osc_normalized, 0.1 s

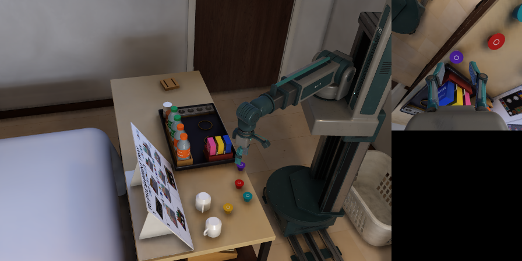R 470 363 75, 0 -1 -100, 50 87 -1, 54. Base. Camera 703 1532 1225, -3 -75 -66, -100 0 4

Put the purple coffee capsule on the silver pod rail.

[-0.001, 0.001, -0.015, 0.005, 0.001, -0.008, -0.13, 0.000, 0.000, 0.000]
